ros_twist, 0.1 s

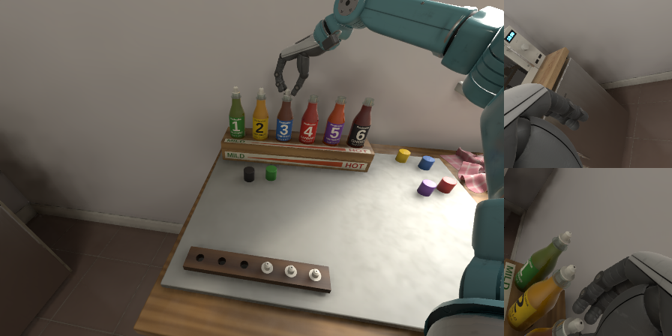R 628 -481 238, 11 3 -99, 96 25 11, 21, tips 15 28 124, 24 64 125, 6 64 125. L 402 398 323, 0 0 -100, -100 0 0, 96, tips 15 12 123, 21 -106 124, 4 -106 125. Base. Head -36 39. Camera 193 -50 447, 63 -45 -63, -58 -81 0

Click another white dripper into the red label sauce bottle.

right_twist: {linear: {x: 0.001, y: 0.000, z: 0.014}, angular: {x: 0.00, y: 0.00, z: 0.00}}
right_gripper: {position: 0.022}
right_thumb: {thumb_x: 0.000, thumb_y: 0.000, thumb_z: 0.000}
right_index: {index_x: 0.000, index_y: 0.017, index_z: 0.000}
right_middle: {middle_x: 0.000, middle_y: 0.020, middle_z: 0.002}
left_twist: {linear: {x: 0.000, y: 0.000, z: 0.000}, angular: {x: 0.00, y: 0.00, z: 0.00}}
left_gripper: {position: 0.096}
left_thumb: {thumb_x: 0.000, thumb_y: 0.000, thumb_z: 0.000}
left_index: {index_x: 0.000, index_y: 0.000, index_z: 0.000}
left_middle: {middle_x: 0.000, middle_y: 0.000, middle_z: 0.000}
cmd_vel: {linear: {x: 0.000, y: 0.000}, angular: {z: 0.00}}
head: {pan: 0.00, tilt: 0.00}
